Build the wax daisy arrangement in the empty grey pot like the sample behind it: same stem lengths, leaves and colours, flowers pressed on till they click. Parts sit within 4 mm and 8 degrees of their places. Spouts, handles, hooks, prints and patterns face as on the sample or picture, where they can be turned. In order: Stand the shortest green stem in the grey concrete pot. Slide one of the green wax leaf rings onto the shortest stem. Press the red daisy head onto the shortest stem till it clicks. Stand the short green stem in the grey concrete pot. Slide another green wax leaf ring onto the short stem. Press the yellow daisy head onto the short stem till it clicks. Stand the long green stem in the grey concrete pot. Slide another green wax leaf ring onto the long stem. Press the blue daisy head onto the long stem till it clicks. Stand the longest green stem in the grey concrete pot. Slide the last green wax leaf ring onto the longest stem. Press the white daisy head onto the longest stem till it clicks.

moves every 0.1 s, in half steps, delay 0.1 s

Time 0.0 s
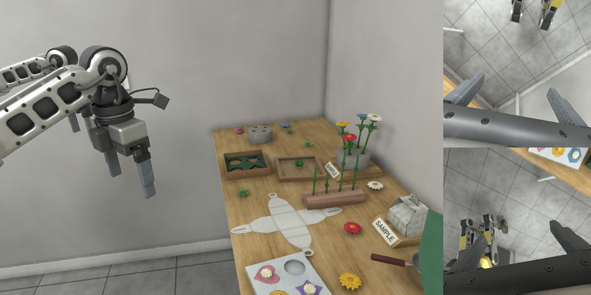C526 R452578376500600500571500429110e397552340 L395585461500600500429500570110e325550462

hold
R500496500 L500496500
R500484500e500484500 L500484500e500484500
R500470500e499468498 L500470500e500468500
R500458500e500458500 L500458500e500458500
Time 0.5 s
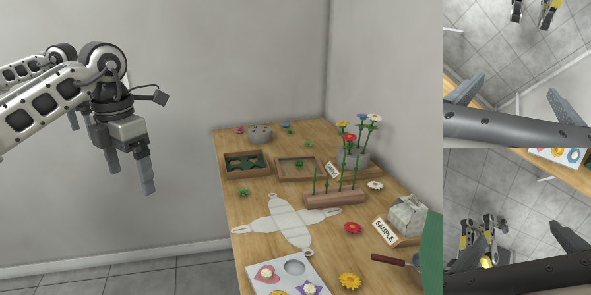C526 R452574376500600500571500429110e397548340 L395581461500600500429500570110e325547462

R500448500e500456504 L500448500e504460498
R500448500e500456504 L500450500e504460498
R500456500e501458502 L500458500e502460499
R500462500e500460500 L500462500e500460500
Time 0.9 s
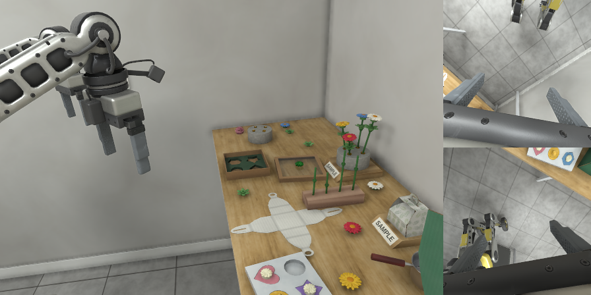C526 R452563376500600500571500429110e397539341 L395570461500600500429500570110e326538462

R500462500e499460498 L500462500e500460500
R500460500e500460500 L500460500e500460500
R500460500e500460500 L500460500e500460500
R500462500e500460500 L500460500e500460500
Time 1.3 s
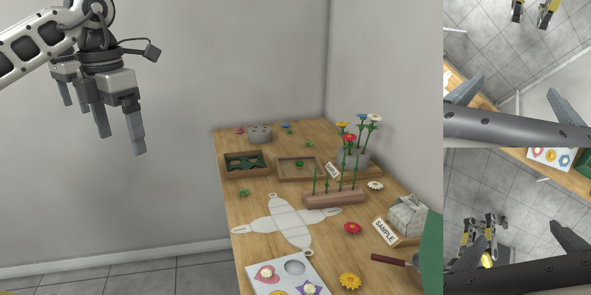C526 R452555376500600500571500429110e397530341 L395562461500600500429500570110e326529462

R500462500e501460497 L500462500e498460501
R500468500e499462494 L500468500e496456502
R500482500e501472493 L500482500e495466503
hold
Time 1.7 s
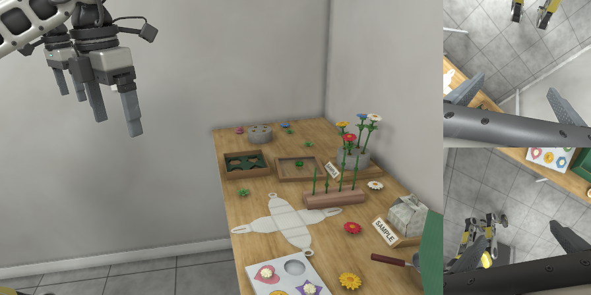C526 R452548376500600500571500429110e397522340 L395555461500600500429500570110e325521462

hold
hold
hold
hold
B503500497
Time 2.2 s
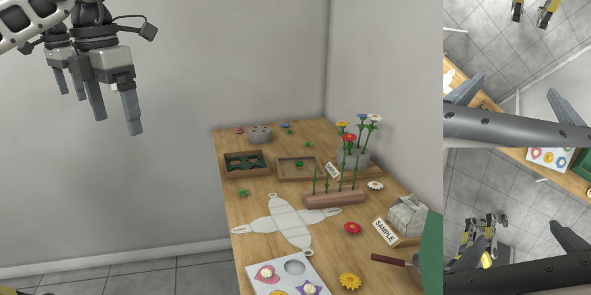C526 R452548376500600500571500429110e397522340 L395555461500600500429500570110e325521462

B510500486
B521499471
B531499457
R504502498 B540498445
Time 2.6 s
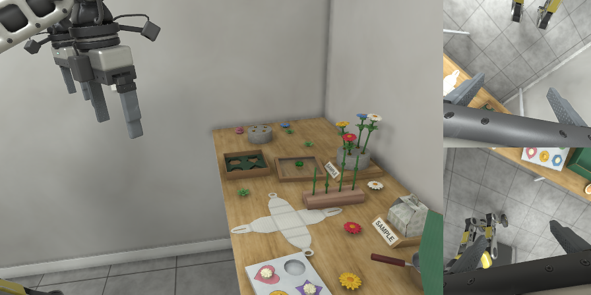C526 R456548371500600500565500424110e398522339 L405555460501600500435500576110e336521467

L502500499 B547498436
B551497430
B553496428
L502500499 B552496429
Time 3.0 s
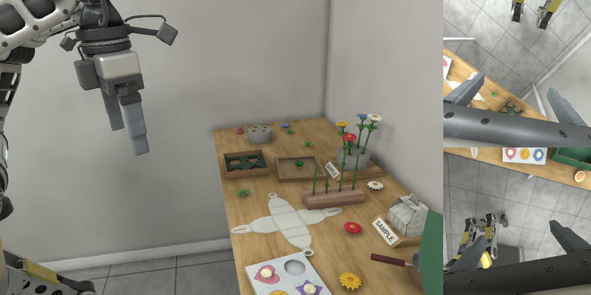C526 R463548356500600500548500412110e400522337 L432555454500600500452500588110e366521474

B548497433
B543498441
B535498451
L498500501 B526499464
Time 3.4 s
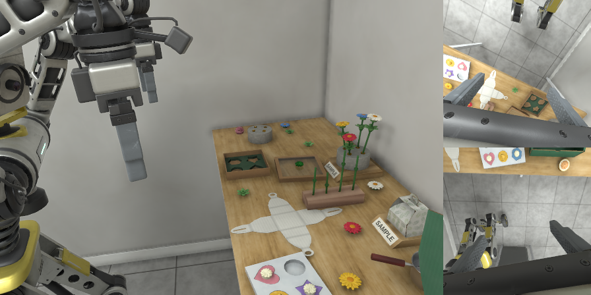C526 R468548342500600500531500405110e402522334 L455555443500600500468500595110e393521476

B515500479
R496498502 L496498502 B506500492
R497498504 B507500499
R501500502 L498498501 B516500500
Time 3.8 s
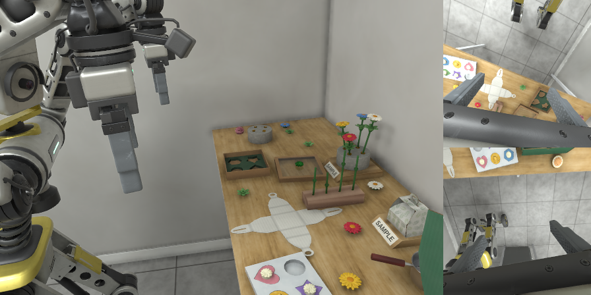C526 R468548339500600500527500404110e403522334 L459555441500600500472500596110e400521476

B527500498
B537500496
B546500495
B553500495
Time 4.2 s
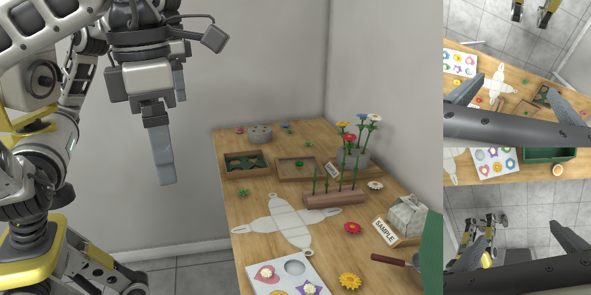C526 R482548342500600500527500404110e417522338 L474555444501600500473500596110e415521480

B559500495
B564499494
B567499494
B568500494
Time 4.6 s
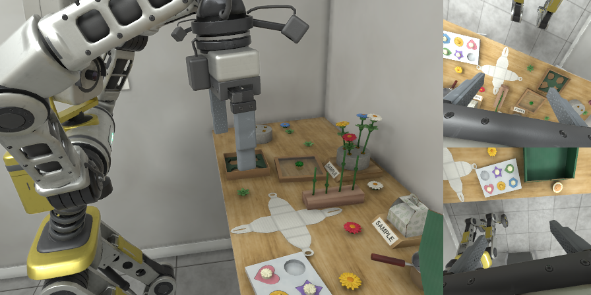C526 R508548347500600500525500403110e441522344 L501555449500600500475500597110e442521486

B567500494
B564500494
B561499494
B556499494
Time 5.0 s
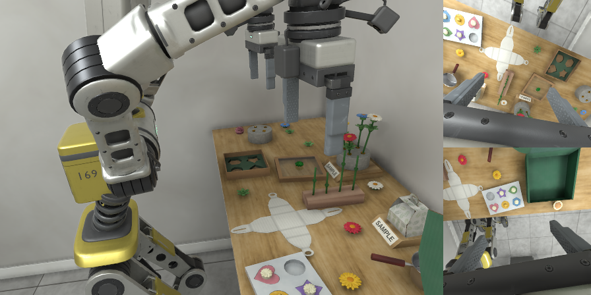C526 R534548352500600500523500403110e467522350 L529555455500600500477500597110e471521492

B549500495
B541500496
R496498500 B532500497
B523500498
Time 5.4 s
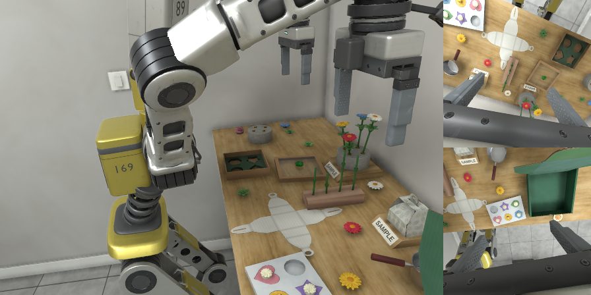C526 R551548355500600500522500402110e484522354 L548555457500600500478500598110e489521496

B513500499
hold
hold
hold
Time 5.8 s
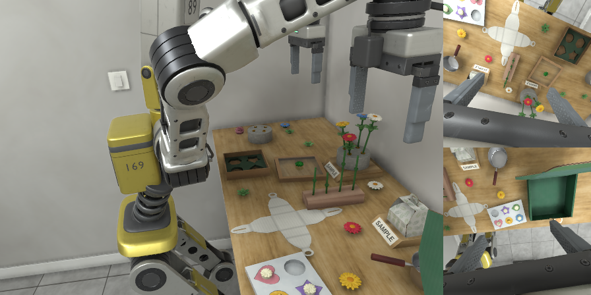C526 R553548355500600500522500402110e487522354 L550555458500600500478500598110e493521496

hold
hold
L504514500501500497460
L509534500501500497460e508504520
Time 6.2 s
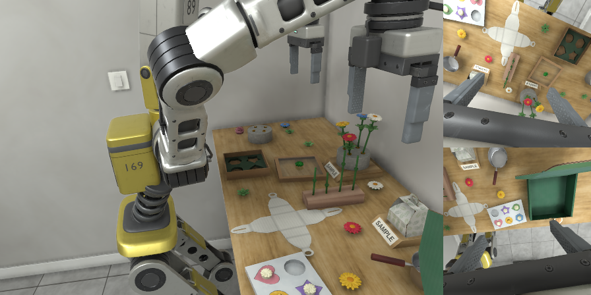C526 R553548355500600500522500402110e487522354 L551556458501600500478500598092e492520496

L518560500502498495460e520510535
L526580502502498490460
L528590501502500490470e518512527
L528594501503498489500e524518521
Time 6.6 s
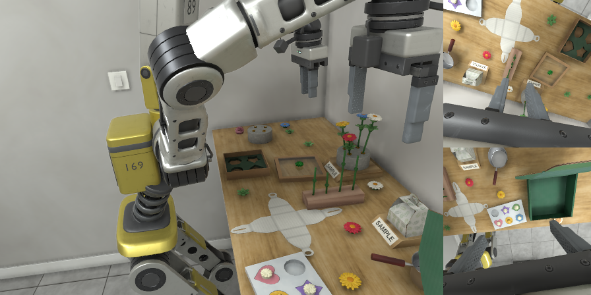C526 R553548355500600500522500402110e487522354 L556572458507600501477500597028e497523503

L530596501503498489500e523520515
L530596501503500487500e520518503
L529596499503498487500
L527596500502498490500e530530502
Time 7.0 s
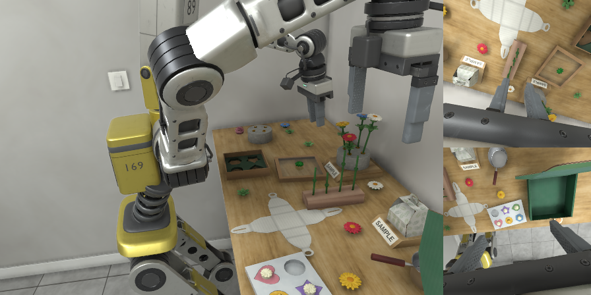C526 R553548355500600500522500402110e487522354 L562593458515599504476500597028e502527504

L528596501502498490500e536536504
L528594501503498487500e537540506
L525592501503500489500e539546505
L523586502502500490500e539554509
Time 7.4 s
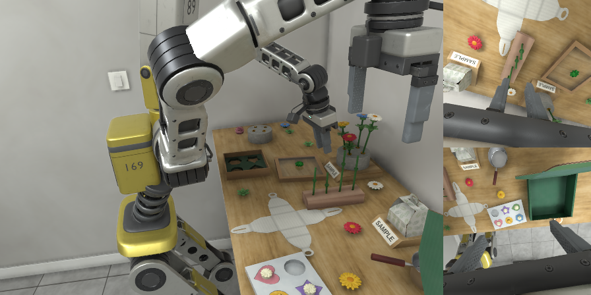C526 R553548355500600500522500402110e487522354 L568614458522597506475500597028e510536505

L519566502501498493500e530546509
L512542501502498495500e519530502
L506518499
hold
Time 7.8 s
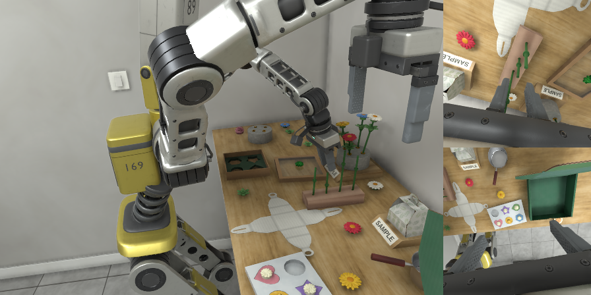C526 R553548355500600500522500402110e487522354 L571625458526596507474500597028e515543506

L500500500
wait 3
L500510500
L500522500
L500536500e512522505
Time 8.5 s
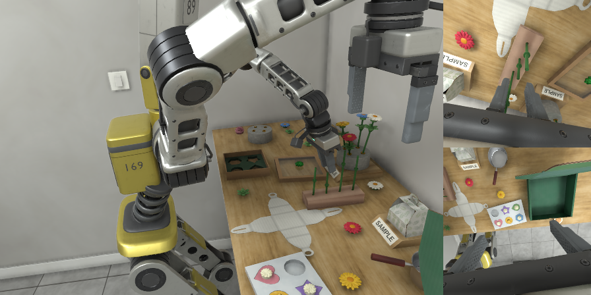C526 R553548355500600500522500402110e487522354 L571627458526596507474500597028e515544506

L500542500e516532510
L500538500
L500528500
L500514500
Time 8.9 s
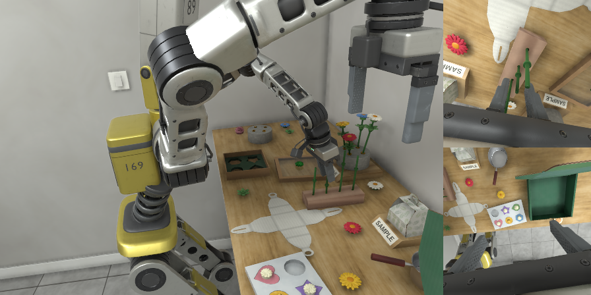C526 R553548355500600500522500402110e487522354 L571635458526596507474500597028e518550506

hold
hold
L500500500500502500472
hold
hold
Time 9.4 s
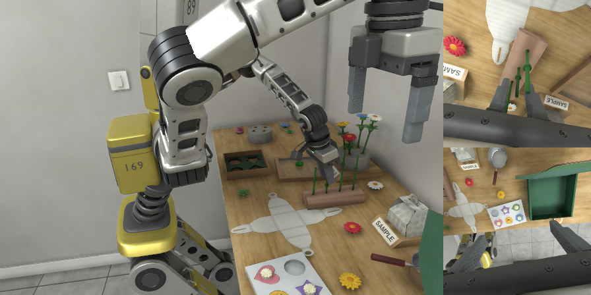C526 R553548355500600500522500402110e487522354 L571635458526596507475500597004e518550506

hold
L500496500
L500482500
L500464500
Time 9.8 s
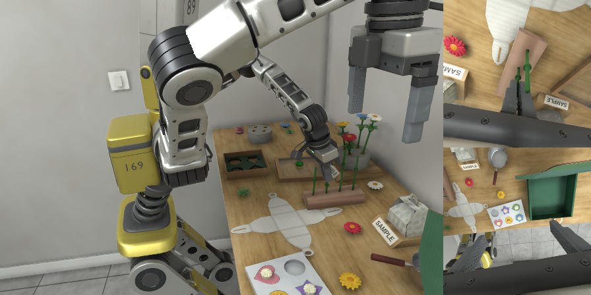C526 R553548355500600500522500402110e487522354 L571634458526596507475500597004e518549507

L499446503500498500500
L496434513500496500500
L484440542500490500500
L472452573499482498500
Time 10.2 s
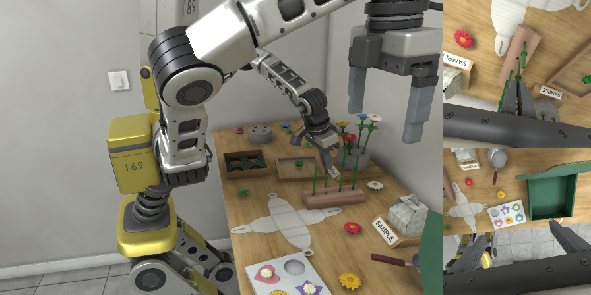C526 R553548355500600500522500402110e487522354 L569621462527596508471500596004e514543512

L465462590499476498500e457450565
L464466595500474500500e452454563
L461472599502474499500
L460480602501476497500
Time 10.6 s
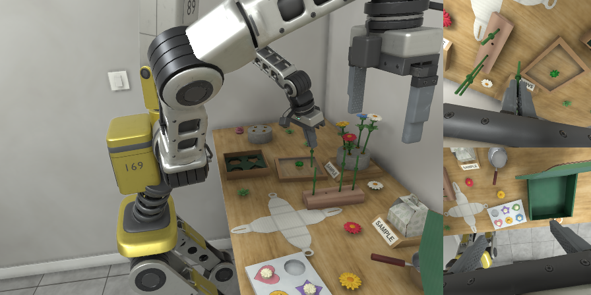C526 R553548355500600500522500402110e487522354 L561614483526596512454501589004e504533526

L460490602501476497500e452488577
L460496602501476497500e455504584
L460498602501476497500e457522592
L460500602501474497500e454538598
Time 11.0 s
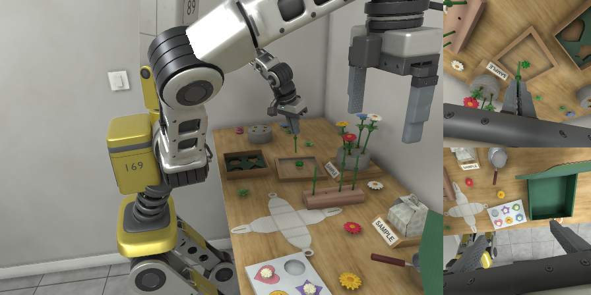C526 R553548355500600500522500402110e487522354 L552612505526595517439503579004e493533545

L460502602503474496500e448546592
L460500602503476496500e442548584
L460498602501476497500e436554580
L460500602501476497500e432560573
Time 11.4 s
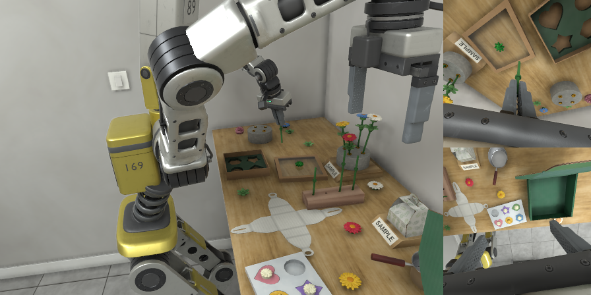C526 R553548355500600500522500402110e487522354 L543612527525594522425504567004e480544565

L461500603503476496500e429564563
L460500602503476496500
L460504602500476496500e423560542
L460508602502476495500e423564535
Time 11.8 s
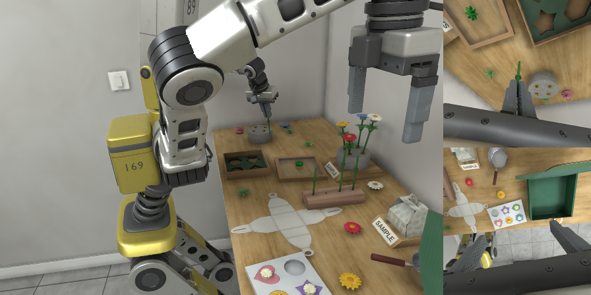C526 R553548355500600500522500402110e487522354 L535612550524593527415507552004e463558577

L460514602502474495500
L461518599502476495500
L464522595502476495500
L464524591502478495500
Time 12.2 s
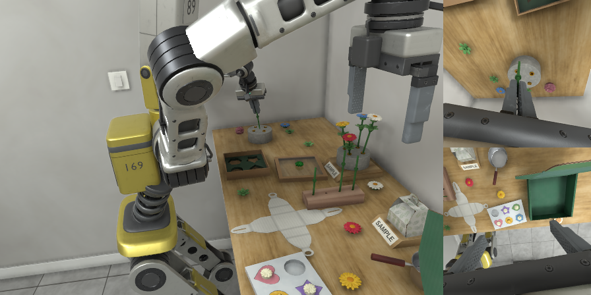C526 R553548355500600500522500402110e487522354 L526616571522592532407510535004e447572581

L473520570503484496500
L483514545503488496500
L493506522
L497500508500498500500
